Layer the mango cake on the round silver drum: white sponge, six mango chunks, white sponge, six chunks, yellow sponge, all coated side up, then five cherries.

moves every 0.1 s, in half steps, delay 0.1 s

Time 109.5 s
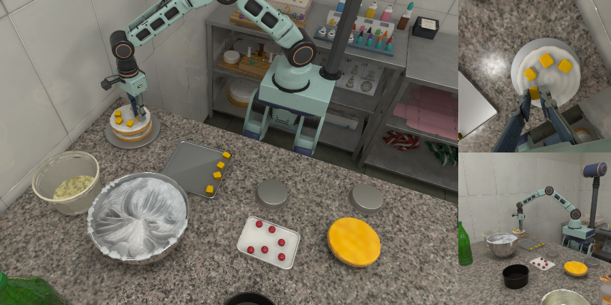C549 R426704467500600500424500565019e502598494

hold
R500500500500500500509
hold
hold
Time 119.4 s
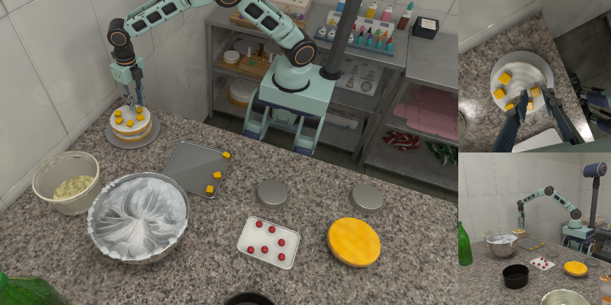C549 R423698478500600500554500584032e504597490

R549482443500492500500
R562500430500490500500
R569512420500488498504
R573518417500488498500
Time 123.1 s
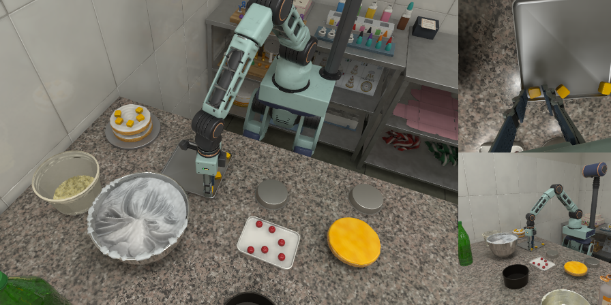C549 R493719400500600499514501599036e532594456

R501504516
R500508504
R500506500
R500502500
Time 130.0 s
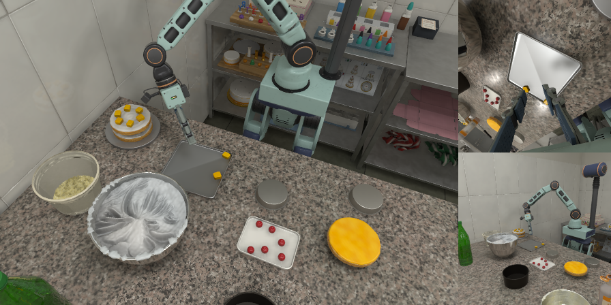C549 R478696433535587465470546584040e514586497

R588508435481484487500
R590508434481482487500
R590508436481482489500
R588508435481484489500
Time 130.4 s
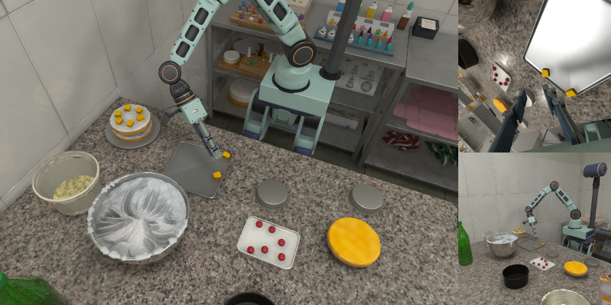C549 R498698418548578459465560572040e513587495

R588508435481484487500
R588508437481482489500e471530484
R590510436481482489500
R588508437481484489500
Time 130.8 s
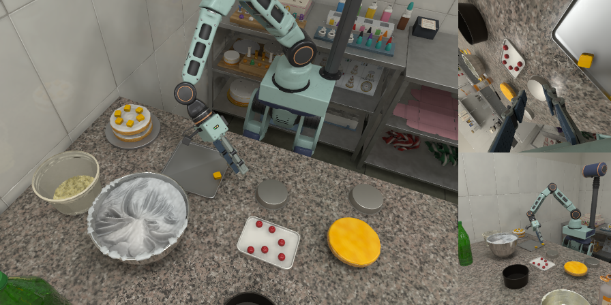C549 R518700404560567456461572557040e508592491

R588508435481484489500
R588508435481484489500
R590508434481484489500
R590508434481484487500
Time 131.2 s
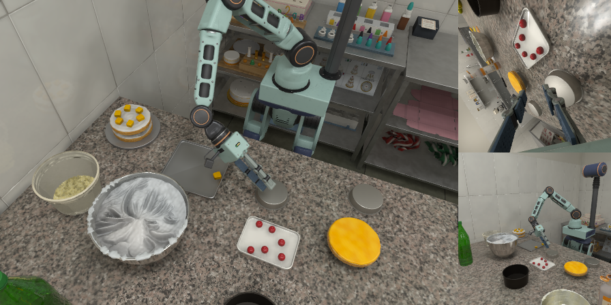C549 R538702390571555456462582542040e502601484

R588508437481484489500
R588508437481484489500
R590508436481484489500
R581516441483486491500
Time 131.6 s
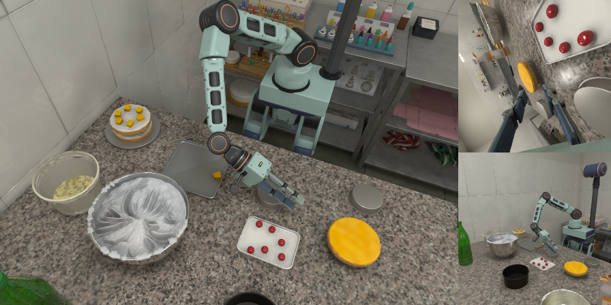C549 R558704376581543460465590525040e499614472

R569524450485488491500
R548528467490492495500
R525526482
R510520493
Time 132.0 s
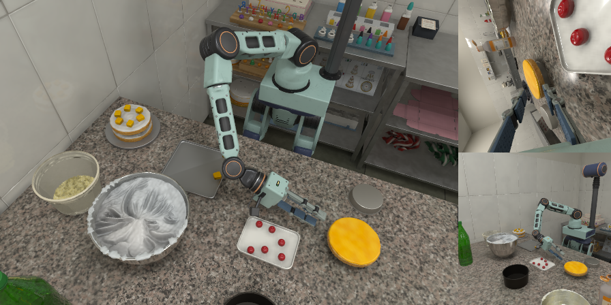C549 R572709367586534463468594514040e499628460

hold
R500502502500500500500
hold
hold
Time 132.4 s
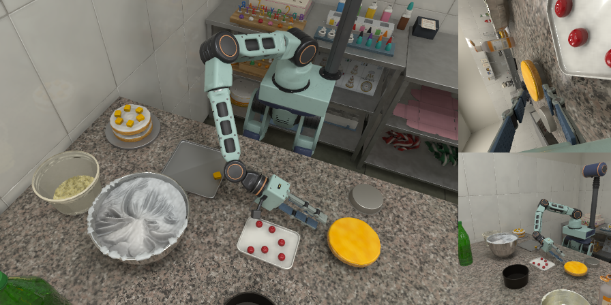C549 R572711366586534463468594514040e499631458

R506506496
R513514491
R523524487
R531528482
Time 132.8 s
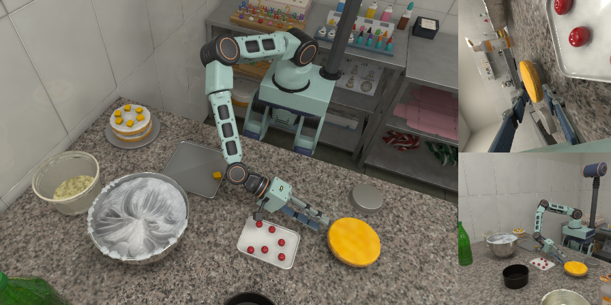C549 R575713365586534463468594514040e499632457

R535522482
R537512482
R535504484
R531502486
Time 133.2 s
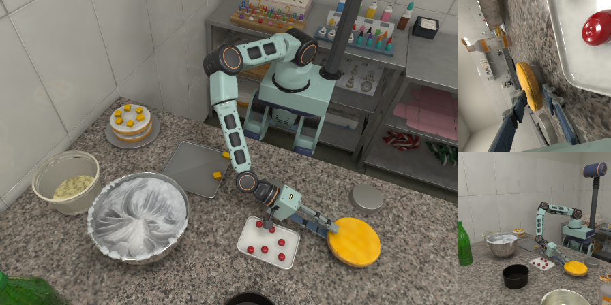C549 R582717361586534463469594514040e502637452

R523500491
R516500493
R508500498
hold
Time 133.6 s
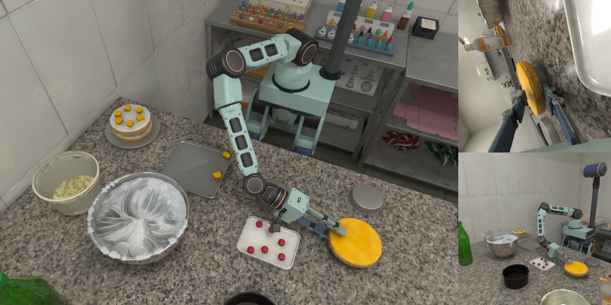C549 R587717359586534463468594514040e504638450

hold
hold
R500500500500500498476
hold
hold
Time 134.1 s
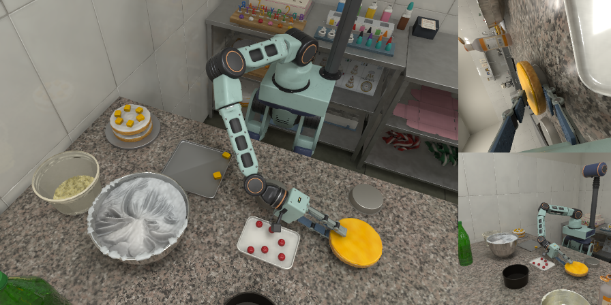C549 R587717359586534463469594514036e504638450

hold
hold
hold
R500494498500500502500
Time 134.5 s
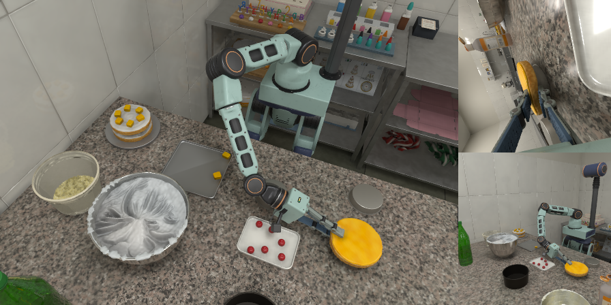C549 R587717359587534463469594514017e504638450

R500484498
R504470500502500504500
R506454498502500506500
R512444495504500508500
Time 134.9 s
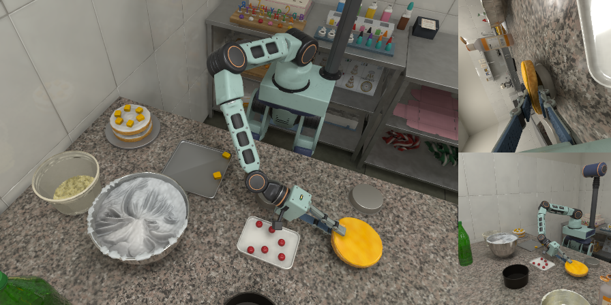C549 R587712359586536463467593514017e505634450

R519442491505500510500
R527446488505500514500
R531448484507500516500
R533448484507500516500
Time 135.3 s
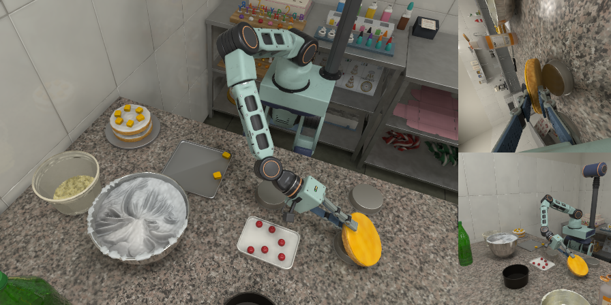C549 R592700357582545464459589518017e512619450

R531446486507500516500
R523442489505500514500
R516438493505500510500
R508444496502500506500
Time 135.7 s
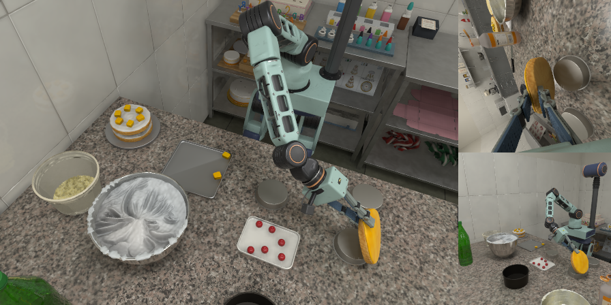C549 R599688354576556467449583522017e525605450

R502456498
R498476500
R498490500
hold
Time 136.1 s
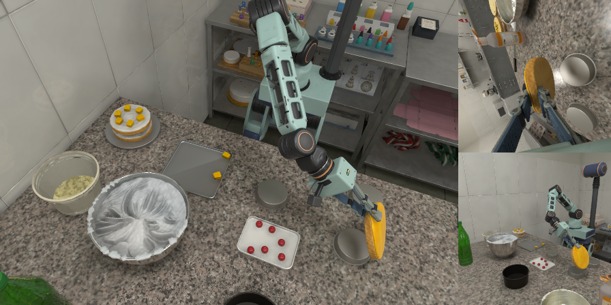C549 R599680354575557467447582523017e531598452

hold
hold
hold
hold
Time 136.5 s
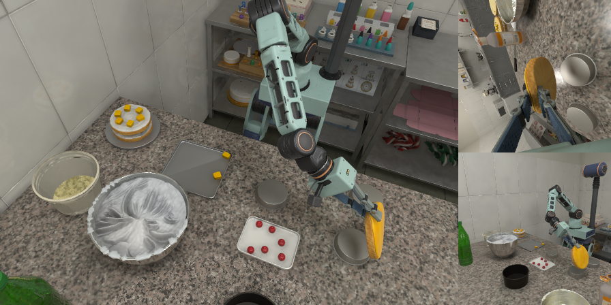C549 R599680354575557467447582523017e530598452

hold
hold
R492498504500502500500
R483498511500504500500
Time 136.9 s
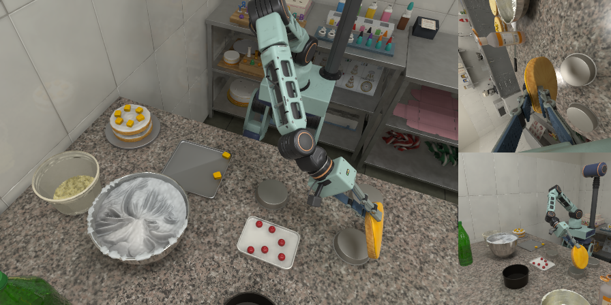C549 R599680354575557467447582523016e530598452

R467496520500506500500
R454496527500510498500
R438494536500514498500
R425492545500516500500
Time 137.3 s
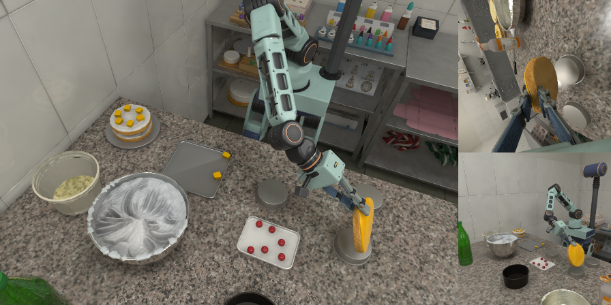C549 R591679359573557462449582526016e527595458

R415492553500518500500
R409494556500520500500
R405494556502520500500
R405492556502520500500
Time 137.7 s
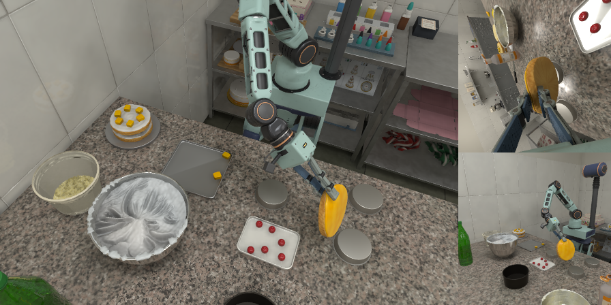C549 R571678370566557452453582533016e522588473

R405492556500520500500
R405494556500520500500
R407494556500520498500
R407492556500520498500
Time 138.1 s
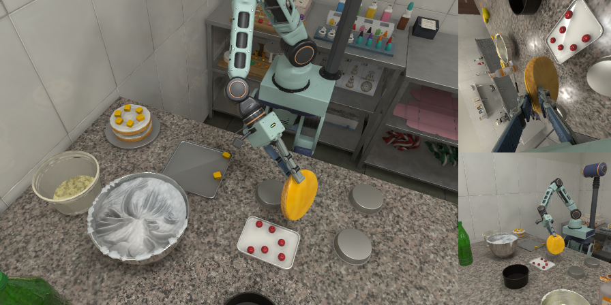C549 R550677382558557442460582541016e522582489

R405492556500520500500
R407494556502520500500
R405494556502522500500
R403494556500522500500
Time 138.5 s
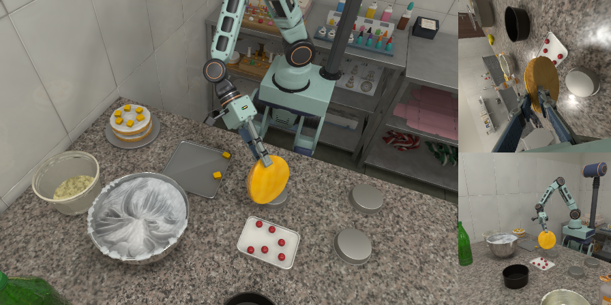C549 R529675395548557433467582547016e525578500

R407494556500520500500
R403494556500520500500
R405494556500520500500e500500532
R405494556500522500500e498502530
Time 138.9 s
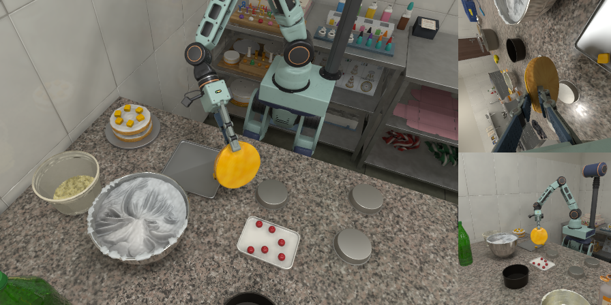C549 R508674407537557427475582551016e527577507

R405494556500522500500e498502526
R403494556500522500500e495504524
R405494556500520500500e491506523
R405494556500520500500e489506523
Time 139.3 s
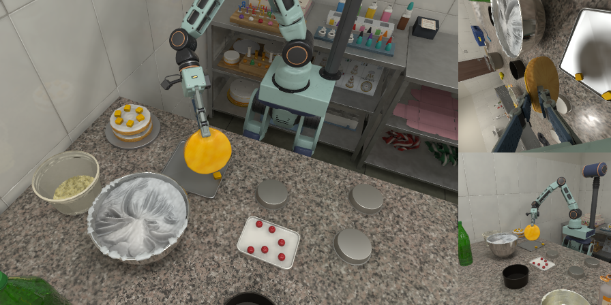C549 R487672419524557422484582555016e526577513

R405494556500522500500e487508521
R405494558500522500500e487508521
R405494558500522500500e485512521
R403494558500522500500e483514521
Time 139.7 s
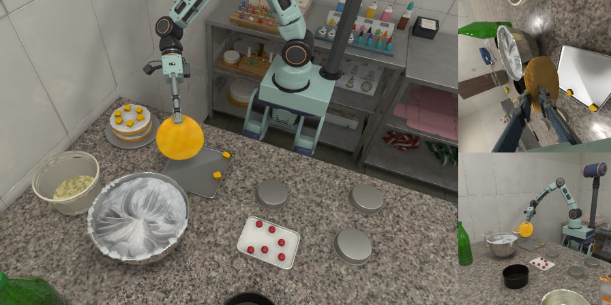C549 R466671432511557419493582557016e523579518

R405492556500522502500e481514519
R405494556500522502500
R405494558500522500500
R407494556500522500500
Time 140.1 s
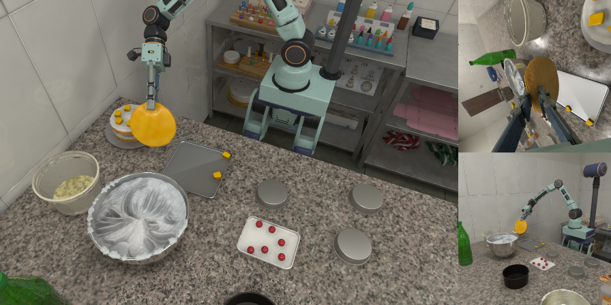C549 R444670444498558418502582557016e518583522

R409494554500520502500
R413494551500518502500
R423498547500516500500
R436500538500514500500
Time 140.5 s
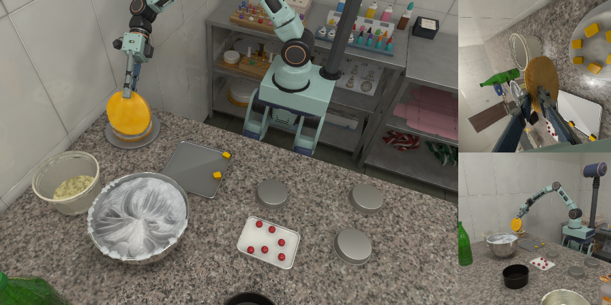C549 R424668456487558419510582557016e512588525

R452500527500510502500
R467500520500506502500
R479502513
R488500507
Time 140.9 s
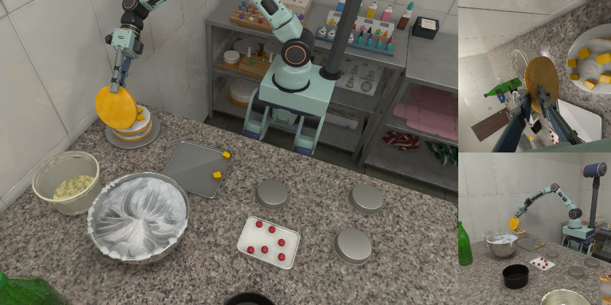C549 R415669462482558421513582556016e507592526

R496500502
hold
hold
hold
